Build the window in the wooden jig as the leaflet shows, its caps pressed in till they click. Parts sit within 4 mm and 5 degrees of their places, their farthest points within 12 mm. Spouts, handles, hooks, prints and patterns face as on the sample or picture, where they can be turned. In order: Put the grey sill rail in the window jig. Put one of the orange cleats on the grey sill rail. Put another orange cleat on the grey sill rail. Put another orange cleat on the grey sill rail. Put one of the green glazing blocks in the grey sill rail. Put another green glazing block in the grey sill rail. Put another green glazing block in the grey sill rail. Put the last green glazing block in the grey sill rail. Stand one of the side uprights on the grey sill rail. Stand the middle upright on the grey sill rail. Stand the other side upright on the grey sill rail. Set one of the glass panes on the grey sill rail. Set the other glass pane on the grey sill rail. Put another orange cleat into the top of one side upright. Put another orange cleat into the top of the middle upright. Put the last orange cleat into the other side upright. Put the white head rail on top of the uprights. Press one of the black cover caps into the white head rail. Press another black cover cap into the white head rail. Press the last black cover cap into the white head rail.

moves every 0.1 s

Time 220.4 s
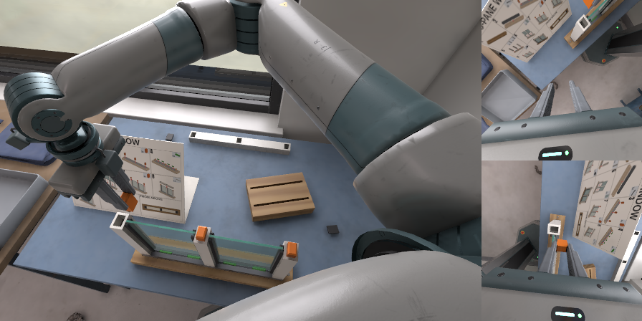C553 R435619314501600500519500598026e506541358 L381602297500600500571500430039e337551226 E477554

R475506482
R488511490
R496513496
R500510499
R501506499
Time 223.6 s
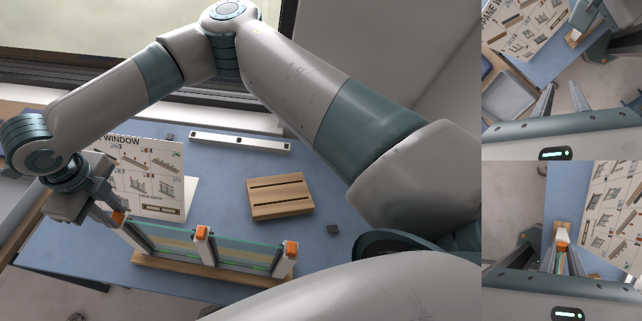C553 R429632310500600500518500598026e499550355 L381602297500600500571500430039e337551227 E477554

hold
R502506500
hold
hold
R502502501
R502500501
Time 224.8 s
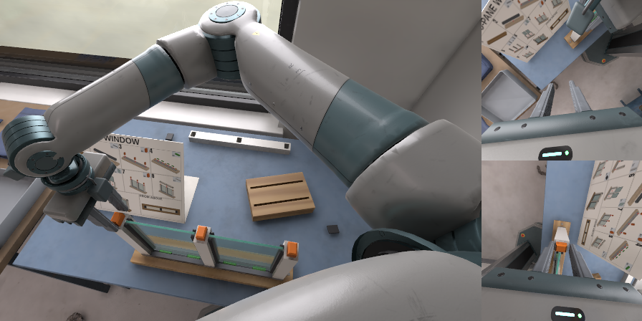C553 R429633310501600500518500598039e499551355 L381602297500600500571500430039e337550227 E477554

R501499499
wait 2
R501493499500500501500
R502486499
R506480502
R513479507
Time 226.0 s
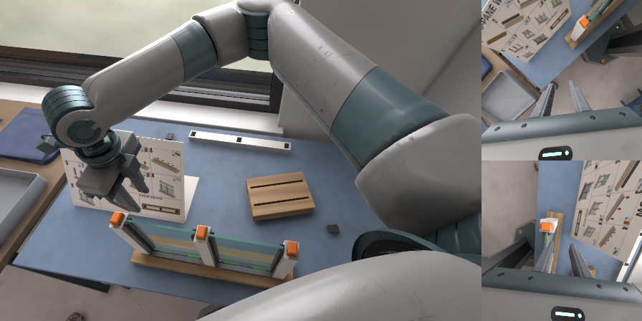C553 R444627321500600500518500598050e516546363 L381601297500600500571500430039e337550227 E477554

R562521555e574511522
R560523557e572511517
R557523559
R554523562
R552524564
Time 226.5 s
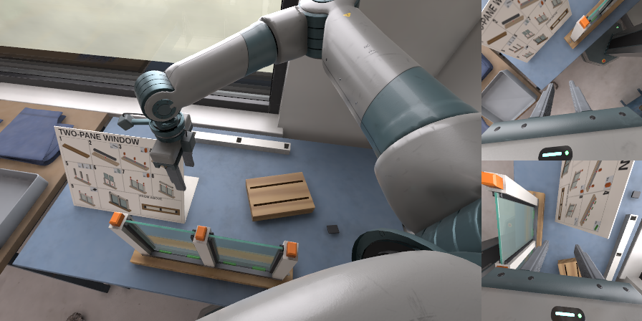C553 R466637343500600500517500598066e545550370 L381602297500600500571500430039e337550226 E477554

R549525566
R546524568
R543524570e541508498
R540524572
R536525574
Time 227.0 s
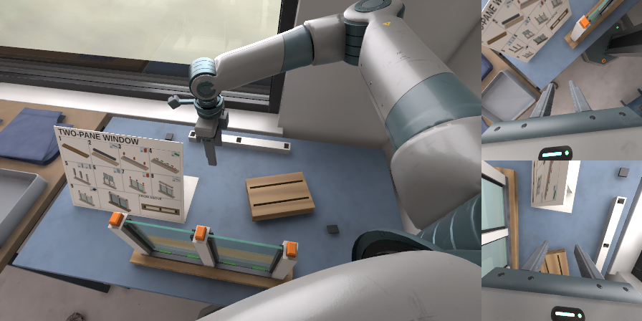C553 R484646370500600499517501598066e565554369 L381601297500600500571500430039e336550226 E477554

R533525575
R530527575
R527530575
R522535574e487523498
R519539570e475527499
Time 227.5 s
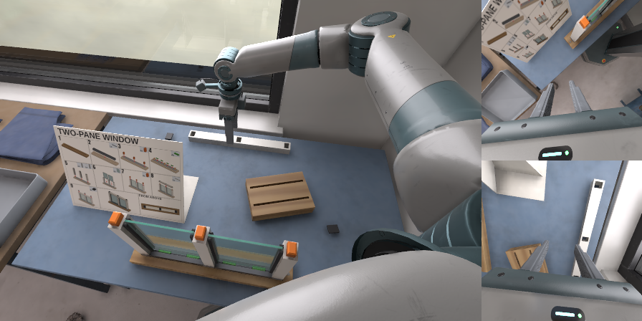C553 R495658400500600499518501598066e569561368 L381601297500600500571500430039e336550226 E477554

R514543562e468530498
R511547551
R507549537
R504548525
R502541514
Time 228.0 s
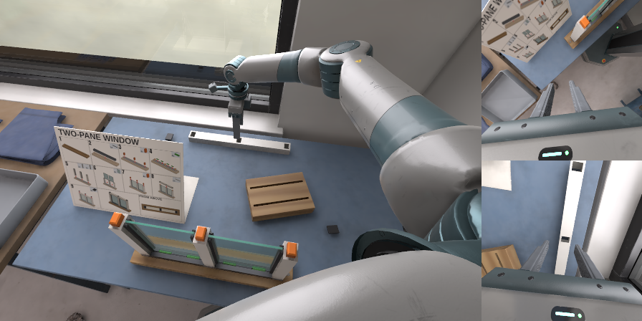C553 R500677419500600499518501598066e558574367 L381602297500600500571500430039e337550226 E477554

R500532506
R499521501
R500513499
R499506499
R500503499
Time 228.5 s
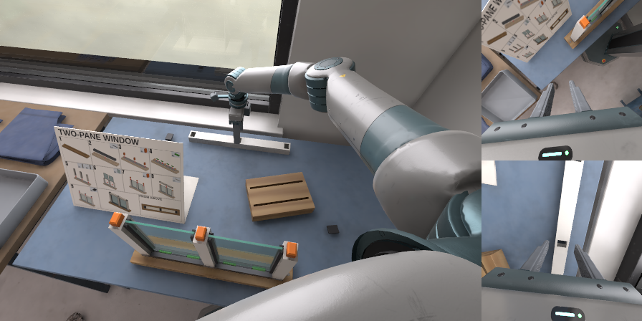C553 R500686421500600500518500598066e553581365 L381602297500600500571500430039e337550226 E477554

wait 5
R501499498
hold
hold
hold
R502505499
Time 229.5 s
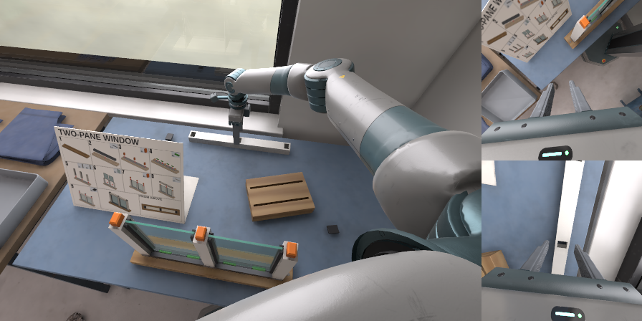C553 R500686421500600500518500598066e552581365 L381602297500600500571500430039e337550226 E477554

R502512499
R503521499
R503526499
R502525499
R502521498
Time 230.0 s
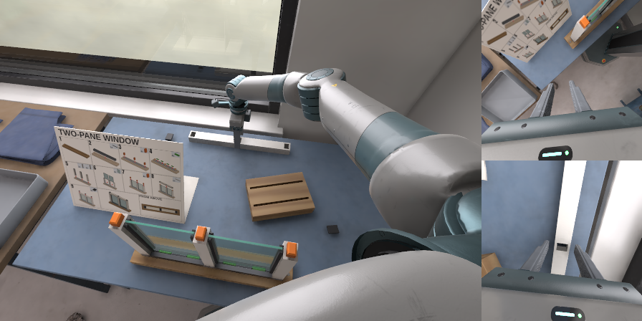C553 R500694421500600500518500598066e549587363 L381602297500600500571500430039e337550226 E477554

R502513499
hold
hold
R501499499500499500460
R501499499500499500460
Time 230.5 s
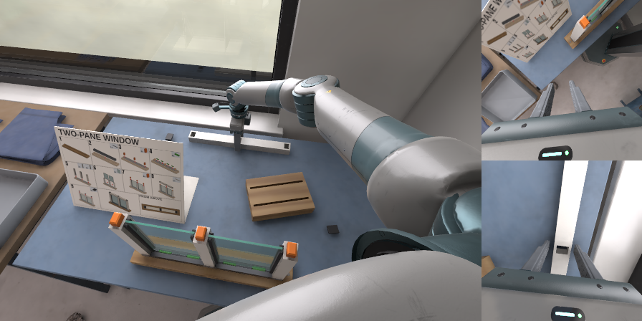C553 R501698421500600500517500598048e547590362 L381602297500600500571500430039e337550226 E477554

R501498499500500500460
R501498499500500500490
R501498499500500500490
R501498499500500500490
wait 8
R501490499e498493503
R501481499e503486506
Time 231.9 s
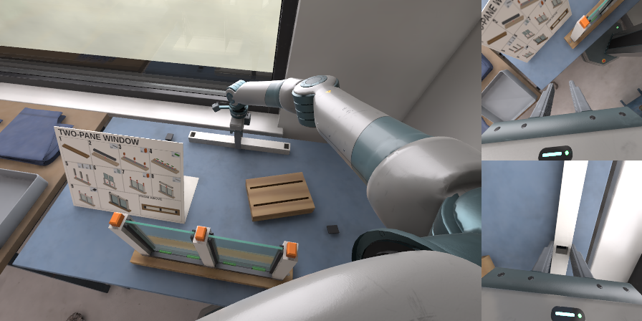C553 R501698421500600500517500599039e547589362 L381602297500600500571500430039e337550226 E477554

R501462500
R501446498
R501431498
R501425497
R500425494e523455510
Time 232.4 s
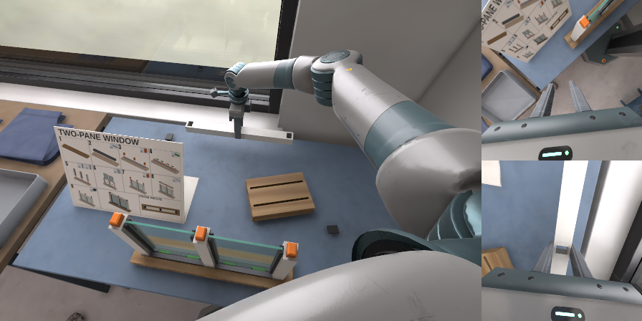C553 R500678421500600500517500599039e557576366 L381602297500600500571500430039e337550225 E477554

R499429490e522457507
R498433483e520459506
R497437477e520462504
R496440468
R495443461
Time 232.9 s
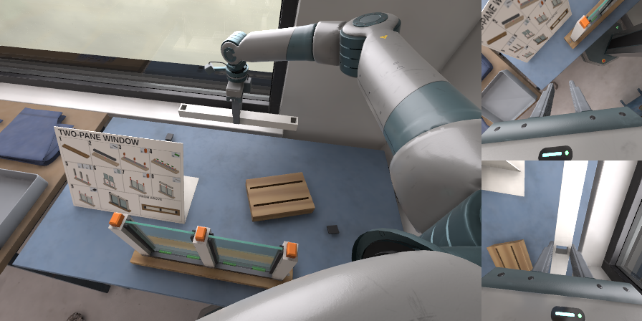C553 R499653415500600500517500599039e567559368 L381602297500600500571500430039e337550225 E477554

R493447453
R492451446
R491456439e514474498 Le500500503
R490461432e511475498
R489466427
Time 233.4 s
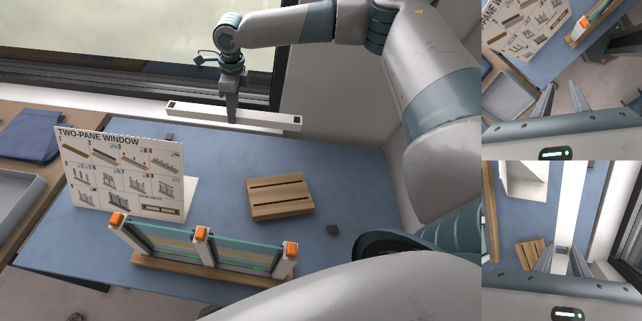C553 R495634395500600501517499598039e575547368 L381601297500600500571500430039e336550226 E477554

R488470423499500500500
R487473420
R487475418
R487476417e483485502
R487477416e477485503
